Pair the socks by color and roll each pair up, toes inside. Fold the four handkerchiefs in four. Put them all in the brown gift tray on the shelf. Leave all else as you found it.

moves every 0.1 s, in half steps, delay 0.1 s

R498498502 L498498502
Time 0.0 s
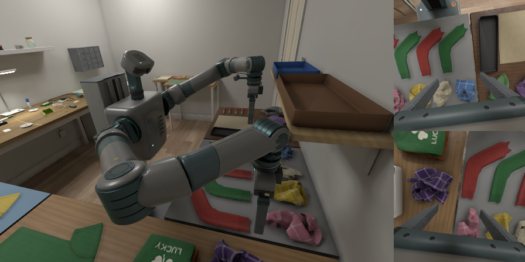C527 R539623348500600500530500596128e459567320 L566602474500600500529500596128e543548554

R498498504500502500500 L494500498
R499500508500506500491 L488504495500498500491
R499502516500514500500 L475512488500494500500
R500504524500524500492 L463518481500492500489
R500506532500532500500 L452524473500490500500
R501508538500536500493 L446528468500488500492
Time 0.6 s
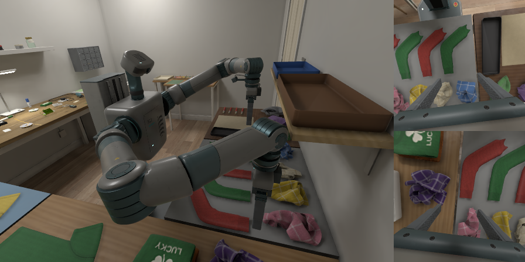C527 R540624351500600500539500592111e461567321 L562604471500600500526500597112e543548553

R501510540500536500500 L443530466500488500500
R501510540500538500492 L441530466500486500493
R501510540500538500500 L441530466498486500500
R501508540500538500493 L441530466498486500492e504496470
R501508540500538500500 L441530466498488500500
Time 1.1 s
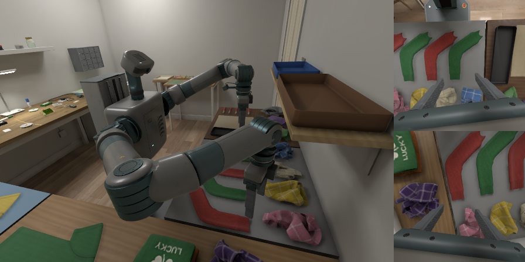C527 R540627359500600500564500577089e464567323 L550611463500600500516500599089e545548547

R501508540500536498492 L441530466500488500493
R501508538500536498500e519494513 L441530466500488500500
R503508540500538500493e519494513 L441532464500488502492
R501508540500538500500e521494515 L441530466498488502500
R501510540500538500493e521496515 L441530466498486500494
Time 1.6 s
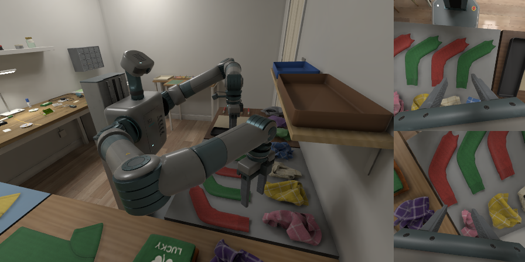C527 R541629367500600500583500555074e467566325 L537618455500600501507499600074e545547538

R501510538500538500500 L441530466498486500500
R501512538500538500494 L441532466500486500494
R501516538502536500500 L444534468500488502500
R501520538502536500495 L448538470500488500494
R503522538500538500500 L448538468498488500500
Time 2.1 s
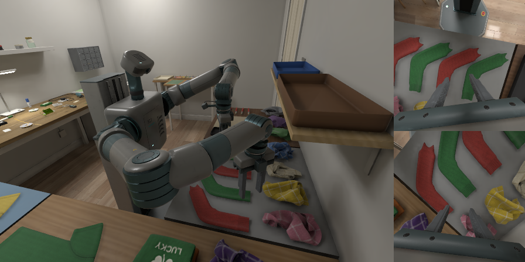C527 R541633376500600500596500529056e471566328 L524626447500600500496500600056e546547527

R503522538500538500494 L448538468498488500495e500506446
R501522538500538500500 L448536470498488500500e498506444
R501522536500538498495 L450538470500486500494e496504442
R501522536500538498500 L448538470500486500500
R503522536500536500495 L448538468500486502495
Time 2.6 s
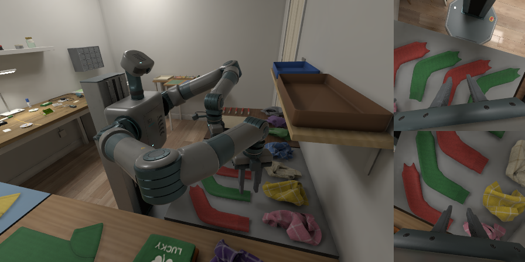C527 R542638384500600500600500500045e476567331 L513635440501600500486500599045e545548514

R501522536500536500500 L450536470498488500500
R501522536500534500500 L452536471498488500500
R500518530500530500500 L460528477498490500500
R500512522500522500500 L469520482
R501506514500512500500 L481512491500496500500
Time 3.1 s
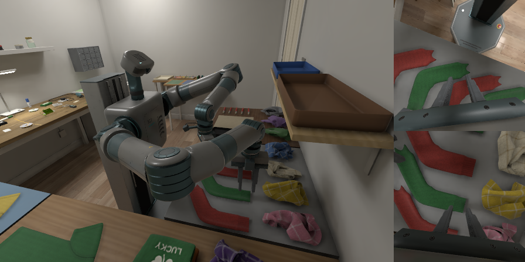C527 R542643390500600500597500474040e480568334 L503642433500600500477500597040e544550502

R501500508500506500497
R500498504
hold
R498498502
hold
hold
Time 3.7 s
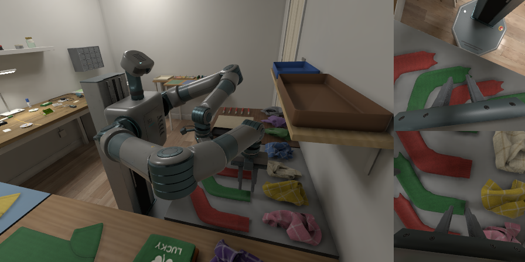C527 R542644392500600500595500470037e480568334 L502644432500600500476500597040e543551501

hold
hold
R498496504 L498496502
R496496504
hold
L498498504
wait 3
R498502502 L498504502
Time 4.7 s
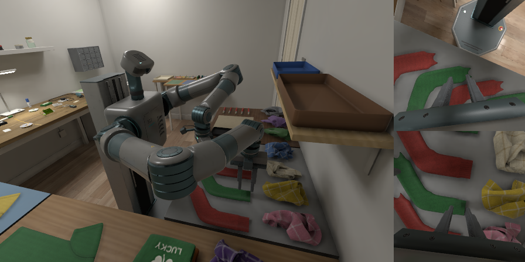C527 R542643392500600500595500470037e480568334 L502643432500600500476500597040e543550501

R498508502 L498510502
R496518502500498498500 L498520502
R496524500e500508498 L498526504
R496524500 L498524504
R496518500 L498518504
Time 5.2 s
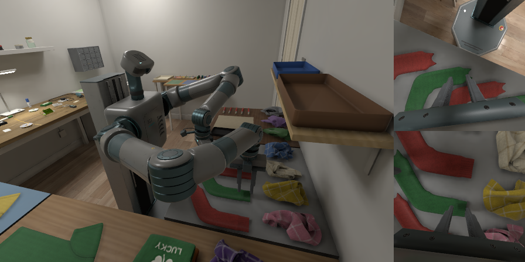C527 R542648392500600500596500471037e480569334 L501648433500600500476500597040e544553500

L498510502
hold
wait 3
R500500502 L498500502
R500504502 L498504502
R498506504 L498506502
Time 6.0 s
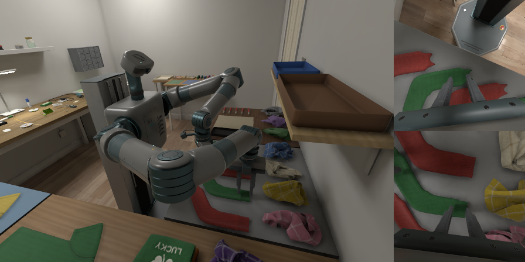C527 R541649392501600500596500471037e480570334 L501649433500600500476500597040e544554500

R498508504 L500508502
R498508502 L500508502
R498510502 L500508502498500500500
R498510502 L498508502
R498510502 L498508502
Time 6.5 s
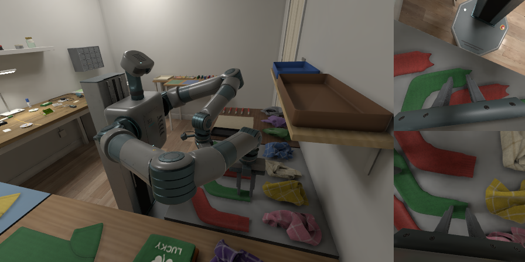C527 R541651392501600500596500471037e480571334 L501651433500600500476500597040e545556500

R498508502500502500500 L498510502
R498508502 L500510502
R498508502 L500510502500502500497
R498510502 L500508502
R498498502 L498498502500500500500
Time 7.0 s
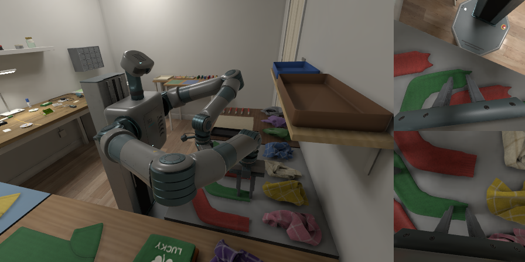C527 R541653392501600500595499470037e481572334 L501653433500600499477501597037e545557500

hold
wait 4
L500500502
R500500502
R500502502 L500502502
hold
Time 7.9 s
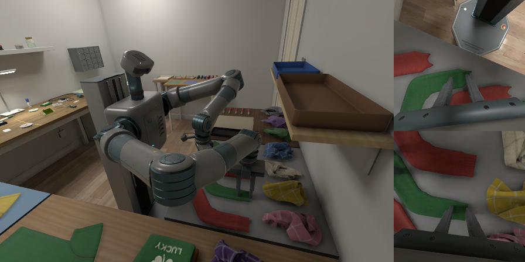C527 R541653392501600500595500470037e481572334 L501653433500600499476501597037e545557500

R498502502500500500493 L500502502500500502493
hold
hold
L498502502
R498502502500500500494 L498504502500500498495
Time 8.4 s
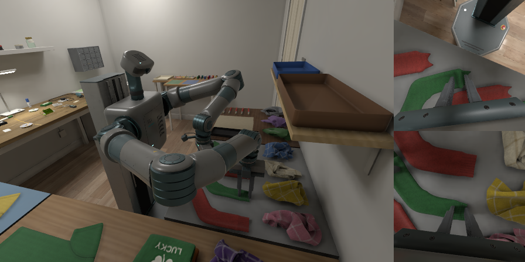C527 R541653392501600500595499470030e481572334 L501653433499600499476500597030e546558500

hold
L498502504
hold
R500502502500500502494 L498502504500500502493
hold
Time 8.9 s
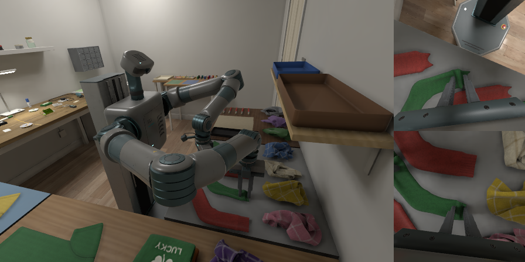C527 R541653392500600500595500470019e481572334 L501653433500600499476501597018e545557500

hold
hold
R498502500500500500493 L498504502500500500494
hold
L498502502
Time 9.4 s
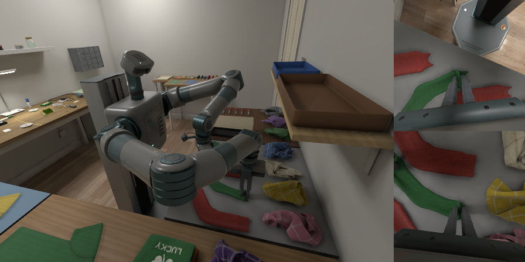C527 R541653392500600501595500470012e481572334 L501653433499600499476501597013e546558500

hold
R500502502498500500496 L498502502502500500495
L498504502
hold
hold
L498502504500500500495
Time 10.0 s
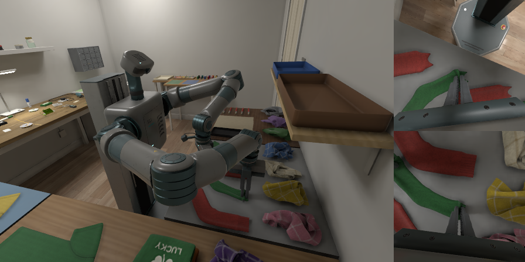C527 R541653392500600500595500470007e481572334 L502653433500600500476500597006e545557500

hold
hold
L498504502
hold
hold
L498502504
hold
hold
L498504502
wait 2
L498502504
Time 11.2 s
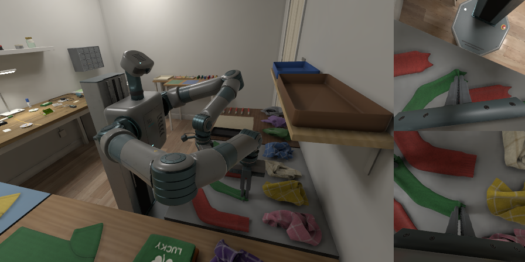C527 R541653392500600500595500470007e481572334 L502653433500600499476501597003e545557500

hold
L498504504
hold
hold
hold
hold
L498502504
hold
L498504502
hold
hold
hold
L498502504
hold
L498504504
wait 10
L498502504
hold
L498504502
hold
hold
hold
hold
hold
L498502504
hold
L498504504
hold
hold
hold
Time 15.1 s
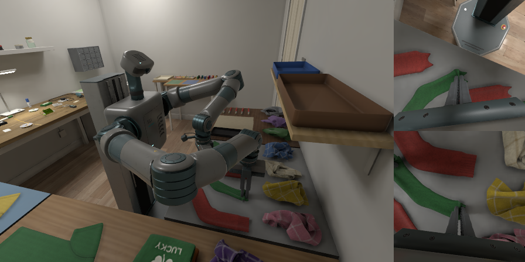C527 R541653392500600500595500470007e481572334 L502653433500600499476501597003e546558500

R498494502 L498496502
R494484502500498498500 L500486500
R490464505500498498495 L502466498
R489446509 L502446496
R489434515 L504436498
R489436521 L506436504
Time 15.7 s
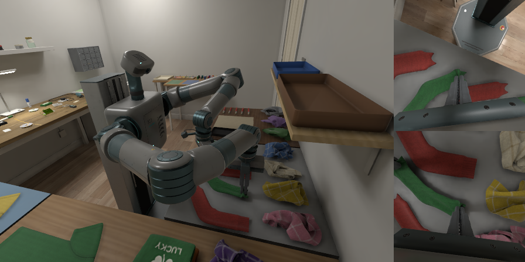C527 R540645393501600500596499471003e480568334 L502645432500600500476500597003e544553501

R496448532 L510448521502500500500
R505462548 L515462539
R512476561 L518476557e506484560
R517484569 L521484567
R519488573e546486551 L521488573
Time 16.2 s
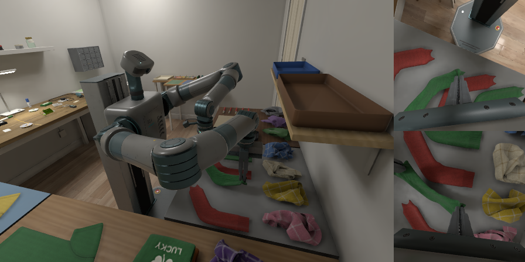C527 R541637403500600500596500471003e485564340 L506637440500600500476500597003e545548512

R521488573 L521490573
R521488573 L521490573
R521490573 L521490573
R519494573 L519494573
R517500573 L517500573e502508582
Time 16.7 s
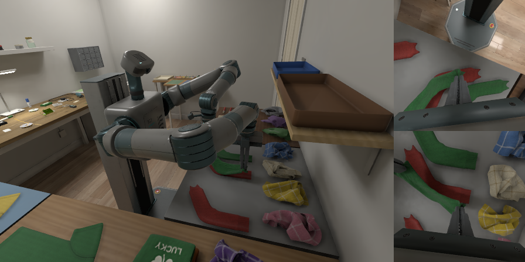C527 R546635419500600500596500471003e495561352 L511635456500600500476500597003e546549530

R517506573 L517508573e500510580
R515512573 L517512571e498514580
R515516571502500498500 L515516571e498520580
R515518571 L515516571e496524581
R515516571 L515516571e492522581
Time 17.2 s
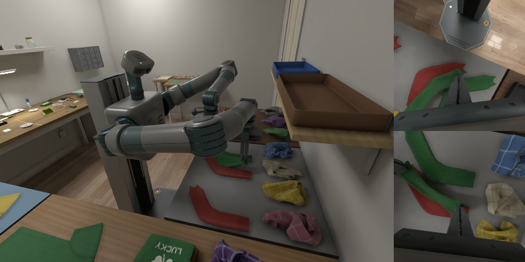C527 R550638435501600500596499471003e503562364 L515638472500600500476500597003e546551548

R515514571 L515516571
R515514569500500500500 L515516569
R513514563 L515514563
R510512549 L510510549
R506508532 L506506534
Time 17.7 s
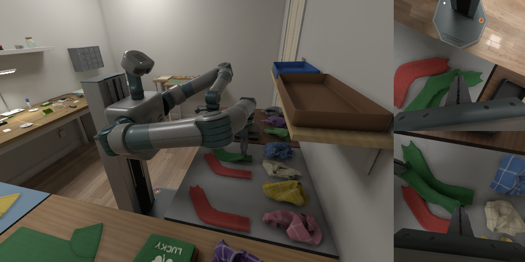C527 R553642450500600500596500471003e509564377 L518642487500600500476500597003e542557566

R503502516 L501502516
hold
hold
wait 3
R498498496 L498498496
hold
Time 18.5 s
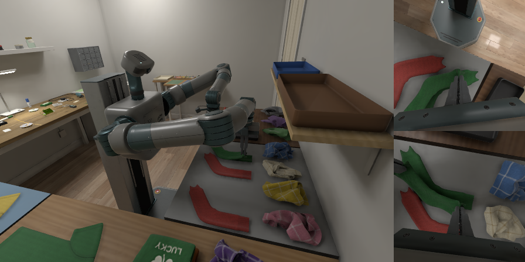C527 R554642452501600500596500471003e510565379 L519642489500600500476500597003e542558568

L498498496
hold
hold
R498500500 L500502502
R500504504 L500504504
R505512510 L505510510
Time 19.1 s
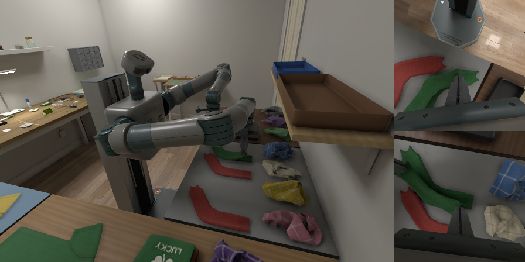C527 R554642452501600500596500471003e510565379 L519643489500600500476500597003e542558568

R507516516 L507514514
R509520517 L509518517
R509520517500500500500 L509520517
R507520514 L507518514498500498500
R507516510 L505516510
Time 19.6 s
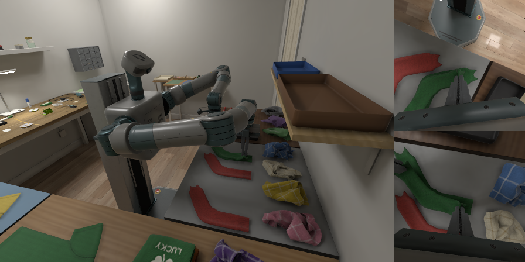C527 R556647456500600500596500471003e512568383 L521647492500600500476500597003e541562573

R504512506 L504514506e497506510
R504510504e505506512 L502512504e500506504
R502508504500500500500 L502508504
R500506502 L502504502
L500502502
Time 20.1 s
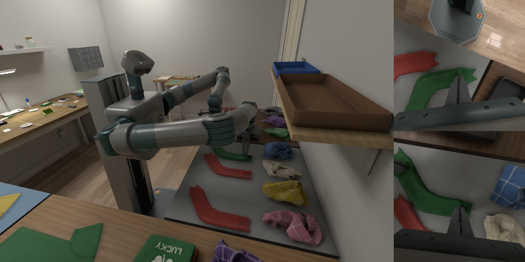C527 R558650457500600500596500471003e513569385 L522650494500600499476501597003e541564574

hold
R498498498
hold
hold
R500498498500500500510 L498498500500500500510
R502498498500500500513 L496498502500500500513
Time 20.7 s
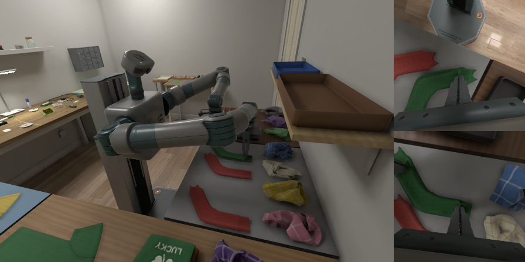C527 R558650457500600500596500471006e513569385 L522650494500600499476501597013e541564575

R504498498 L496498506
R506498498500500500509 L495498508502500500509
R508498497 L495498508
R508498495500500500510 L495498508500500500510
R508498495 L497498508500500500500
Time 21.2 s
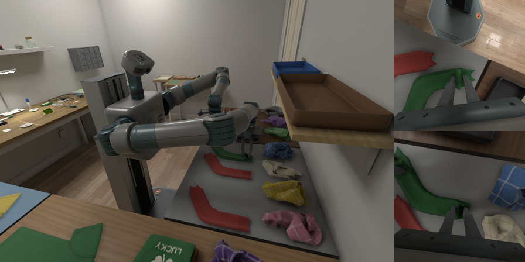C527 R559650457500600500596500471035e513570386 L522650495500600500476500597035e540564576

R506496496500500500507 L497498508500500500507
R506488498 L496490506
R504480498500500500503 L496480504500500500503
R502466498 L496466502
R498456498500500500503 L496456500500500500503
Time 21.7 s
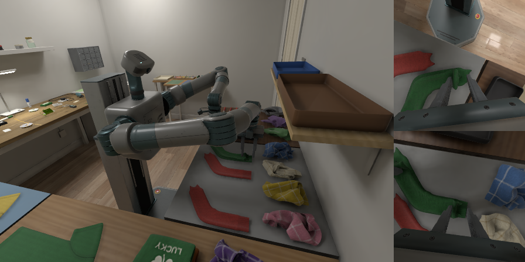C527 R561647456499600500596500471045e513569387 L521647497500600500476500597045e538563579

R498448498 L498450498
R498448498 L498450498e486466503
R498456500 L498456498e488472503
R498464500 L498464498
R498476500 L498476498
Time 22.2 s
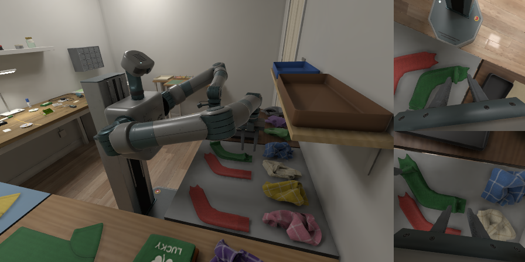C527 R561638456499600500596500471048e512564387 L521638497500600500476500597048e536557580

R498488498500500500503 L498488498500500500503
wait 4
L498498500
hold
hold
R493496488500500498497
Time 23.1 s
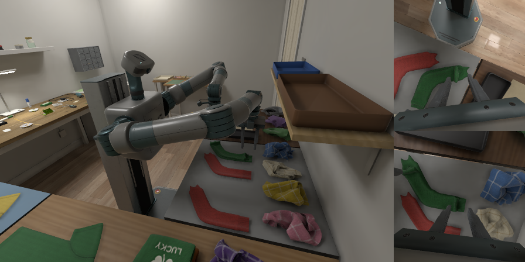C527 R561636456499600500596500471051e512563387 L521636497500600500476500597051e535556580

R488494475500500498496
R478488449
R471484430502500500497
R464480412
R459480405500500500497e458486411
